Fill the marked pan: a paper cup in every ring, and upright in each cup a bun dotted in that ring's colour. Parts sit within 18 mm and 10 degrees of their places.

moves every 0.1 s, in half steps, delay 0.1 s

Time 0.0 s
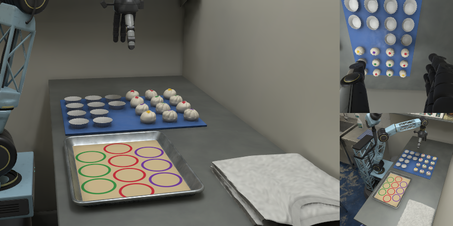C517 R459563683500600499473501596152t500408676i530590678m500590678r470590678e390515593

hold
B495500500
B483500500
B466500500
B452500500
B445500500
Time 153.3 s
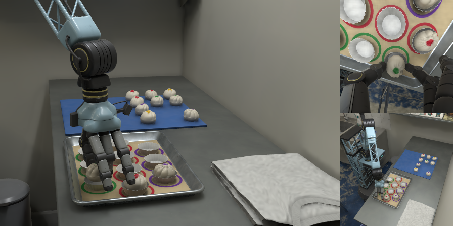C517 R457619505501600498558498419044t500464676i530610668m500531678r470610668e385473558

R499510503
hold
hold
Rm500497500
R500502500t500501500m500499500
Rt500499500m500501500
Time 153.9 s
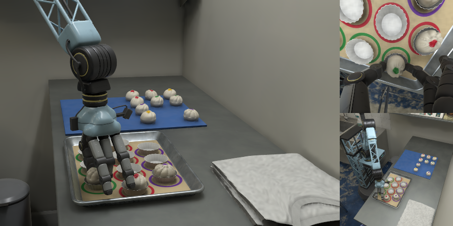C517 R457620505501600498558498419044t500464676i530610668m500531678r470610668e386474558

R500496500t500499500m500500499
R500482500m500501500
R500462504t500499500i500502499m500502500r500502499
R503440525t500495500i500508495m500507501r500508495
R508432552500498500500t500492500i500511492m500510500r500510493
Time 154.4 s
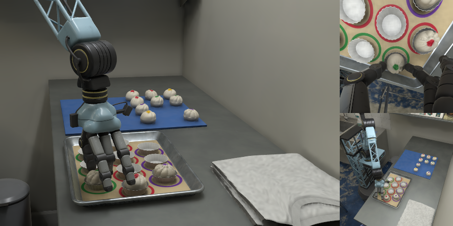C517 R457613507501600498558498419048t500462676i530613666m500534678r470613666e381471559

R512448583500494500500i500509492r500509493
R514474602500492500500t500496500i500506494m500505500r500507494
R516492615501490502500i500504496
R515498617501488502500i500503498
R517500616503488501500m500501500
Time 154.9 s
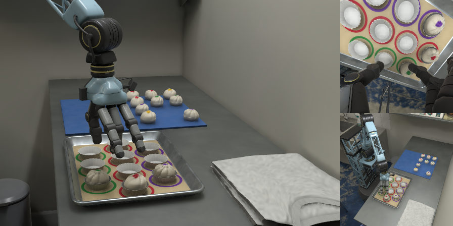C517 R460606529501600498563497422062t500456676i530623658m500542678r470623658e372468566

R516500615502488499500i500501500r500501499
R516500615502486499500
R514500616500484500500
R516500615501484502500
R516500615503482501500
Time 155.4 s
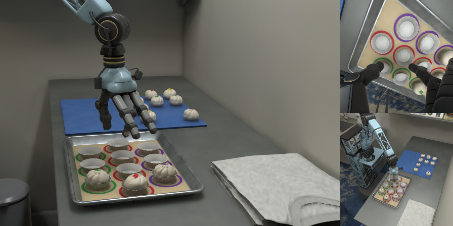C517 R464606561501600498573497432063t500456676i530625657m500542678r470624657e371467573

R517500616502482499500
R517500616502482499500
R517500616502482499500
R515500613502482499500
R515500613500482500500
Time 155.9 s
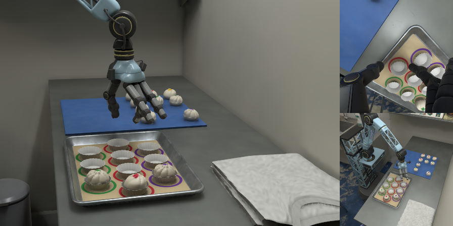C517 R468606587502600498582498443063t500456676i530625657m500542678r470625657e373469580

R514500616500482500500
R517500616502484499500
R514500616503486501500
R516500615502486499500
R516500615502486499500
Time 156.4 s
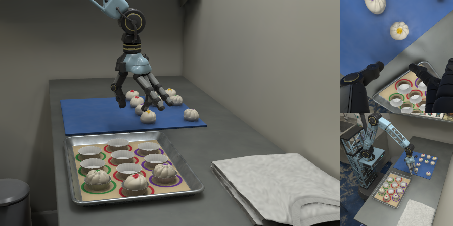C517 R471606616502600499589498455063t500456676i530625657m500542678r470625657e378473590

R516500615502488499500
R515502613500490500500
R514504607500490500500
R511506595502490499500
R509510569
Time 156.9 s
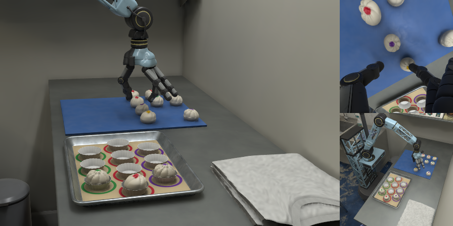C517 R475606644502600498593498464063t500456676i530625657m500542678r470625657e385479602

R506512544502496499500
R504508518
R502502504
hold
hold
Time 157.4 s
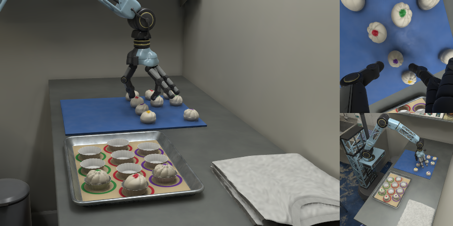C517 R476608652502600499594498467063t500456676i530625657m500542678r470625657e386480604

hold
R500512500
R498524501
R498540501
R498544501t500502500m500498500
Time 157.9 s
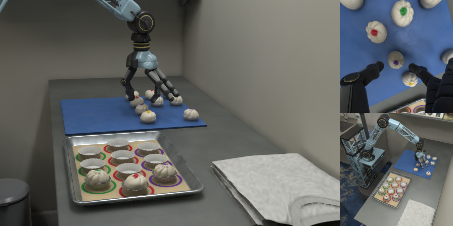C517 R476613652502600499594498467063t500456676i530625657m500542678r470625657e388482605

R499542498t500501500m500499500
R500532500t500503500i500498502m500495500r500497503
R499522498t500501500i500500499m500499500r500501500
R500514500t500501500m500499500
R500506500t500504499i500499501m500496499r500498502
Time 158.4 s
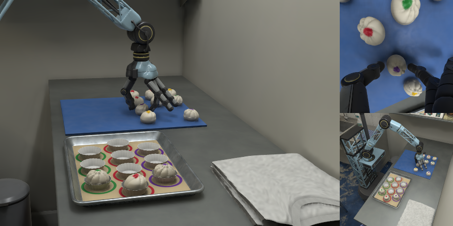C517 R476620652502600499594498467059t500457676i530621660m500540678r470625657e391484607

Rt500501500i500503497m500499500r500499500
R500500500t500502500i500503497m500497500
Rt500503500i500500499m500496500r500499501
Ri500504496m500498500r500504496
Rt500505500m500495500
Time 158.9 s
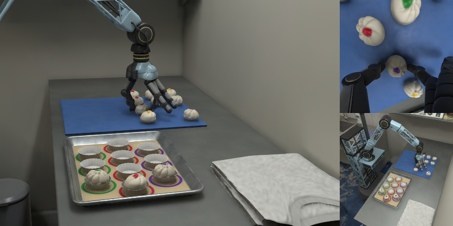C517 R476621652502600499594498467051t500461676i530618663m500536678r470620661e391484607

Rt500508500
Rt500500501m500499500
Rt500501500i500503497m500496499r500503497
Ri500501499r500501499
R500498500t500503499i500499501m500494499r500499500
R500490500r500499500
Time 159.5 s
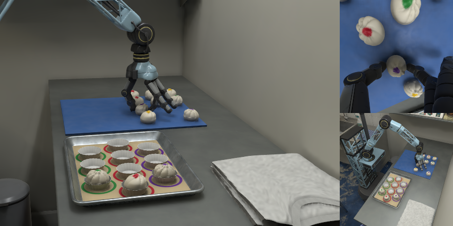C517 R476621652502600499594498467048t500463676i530617663m500534678r470617664e391484607

R500478500i500500499
R500456500r500503498
R500442500i500499500r500504497
R499440498
R499452498
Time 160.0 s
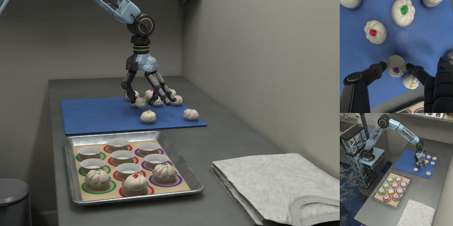C517 R476610652503600499594497467047t500463676i530611668m500534678r470615666e387481605

R500472500
hold
hold
hold
R502500481
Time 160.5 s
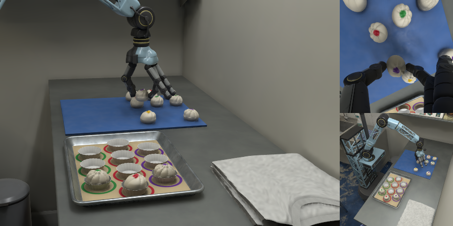C517 R476607652502600499594498467046t500463676i530611668m500533678r470615666e386480604

R506500462
R510498429500502500500
R513498404500504500500
R515500386500506500500
R518500382500506500500
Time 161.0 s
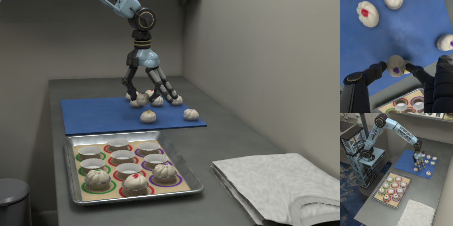C517 R478607634502600499593498465046t500463676i530611668m500533678r470615666e385477597

R517500380500506500500
R517500380498506501500
R517498380498506501500
R518498382498506501500
R516500383500506500500
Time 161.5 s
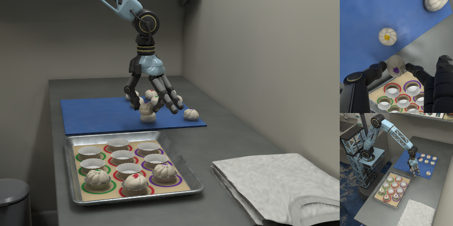C517 R483607604502600499592498460046t500463676i530611668m500533678r470615666e386475586

R518500382500508500500t500504499
R518500382499508498500
R518498382497506499500
R515498381498506501500
R517500380498506501500
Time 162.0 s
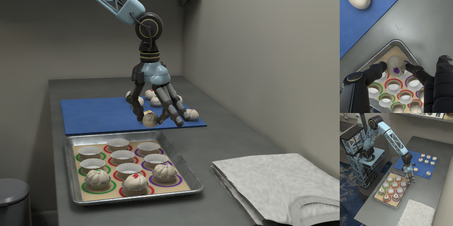C517 R487606574502600499589498454045t500464675i530611668m500533678r470615666e388475577

R518500382500506500500
R515500386
R514506393499504498500
R513516404
R510532429
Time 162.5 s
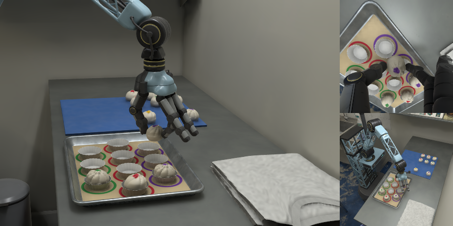C517 R492608547502600499587498451045t500464675i530611668m500533678r470615666e394478568

R507542450
R506546475
R502542490
R500532500
R498520501
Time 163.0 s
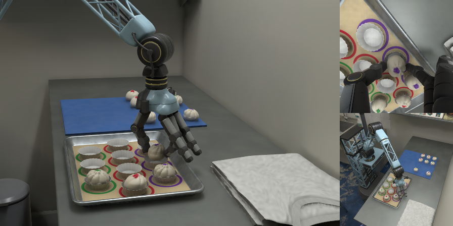C517 R493618540502600499587498451045t500464675i530611668m500533678r470615666e401482565

R500510500
R500502500
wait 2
Rt500501500i500503498m500498500r500501499
R500502500t500499500i500501500m500500501r500501500
Rm500501500
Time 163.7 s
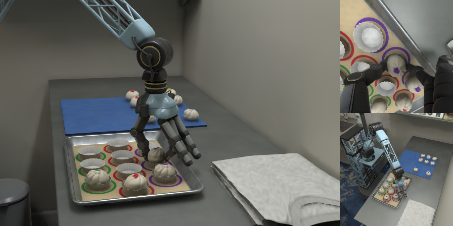C517 R493620540502600499587497451045t500464675i530611668m500533678r470614666e401482566

R500496500m500500499r500501499
R500480500m500501500
R500460504t500498500i500503498m500503500r500502499
R498438528t500494500i500508494m500506500r500506495
R497432557t500492500i500510492m500509500r500507494
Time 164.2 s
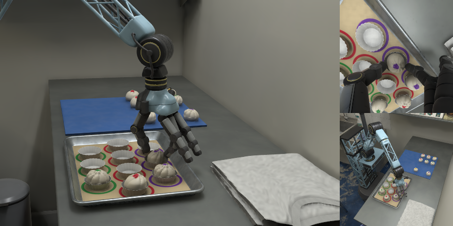C517 R493613542502600499587497451050t500462675i530614666m500536678r470617664e397479566

R497448590i500509493r500507494
R497474608501498502500i500506495
R500494618501496502500i500503497r500503497
R499498621501496502500i500502498
R497500622500496500500
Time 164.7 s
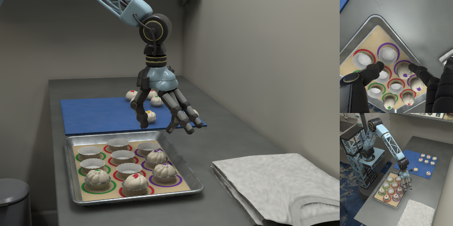C517 R492606565502600499588498452063t500456675i530622659m500542678r470623658e391477575

R497500622500496500500i500504496
R498500619500494500500
R498500619
R498500619502494499500i500504496
R497500622502494499500i500503497
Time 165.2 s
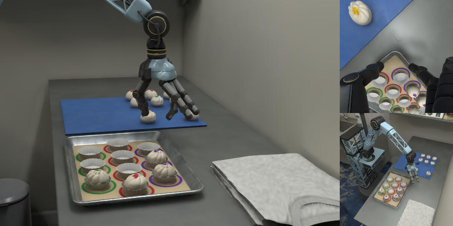C517 R491606595502600498590497456063t500456675i530622660m500542678r470624657e391477586

R498500619501494502500
R498500619501494502500
R498500619500494500500
R498500619502494499500i500503497
R496500620502494499500
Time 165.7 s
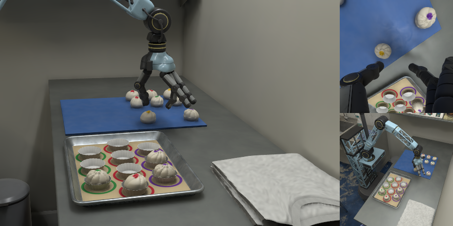C517 R491606625502600498592498460063t500456675i530621660m500542678r470624657e392481597

R498500619
R496500620502496499500i500503497
R496500620502496499500
R498500619500494500500i500503497
R498500619i500503497
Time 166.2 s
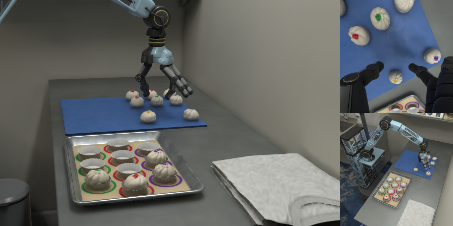C517 R490606655502600499593498464063t500456675i530619662m500542678r470624657e395488610

R499506612502496499500i500503497
R497508599i500503497
R498510572
R499512547500498500500
R501508520
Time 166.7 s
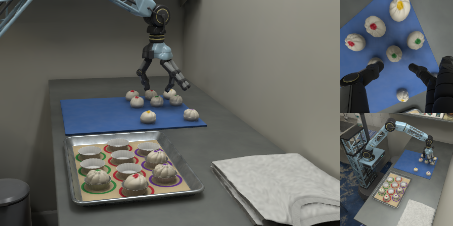C517 R489608680502600499594497466063t500456675i530616665m500542678r470624657e398495621

Ri500506495
hold
hold
Ri500505496
R500506500i500505496
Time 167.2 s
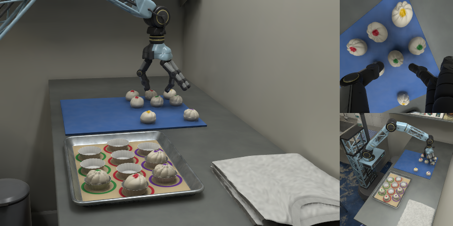C517 R489608681502600499594497467063t500456675i530619662m500542678r470624657e398496621

R497518499i500505496
R497534499i500504496
R498544501
R500544500t500503500i500502498m500497500
R500538500t500502500r500499501
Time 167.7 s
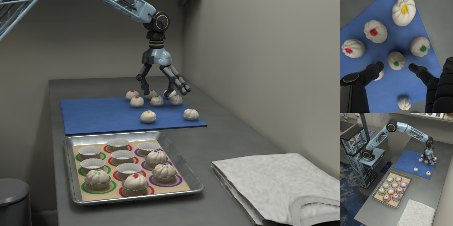C517 R489615681502600499594498467063t500456675i530621660m500542678r470624657e400498623

R499528498t500503500i500500499m500496500r500496504
R500518500i500503497m500498500r500501500
R500510500m500497500r500501500
Rt500503500i500503498m500496500r500496503
Rt500501500i500505495m500499500r500500499
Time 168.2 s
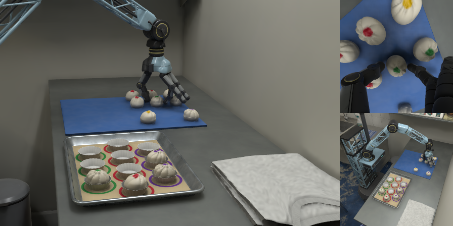C517 R489621681502600499594498467056t500458675i530620661m500538678r470624657e401500624

Rm500499500
Rt500504500m500496500
Rt500507500m500493500
Rt500510500m500495500
Rt500501500i500500501m500498500r500505495
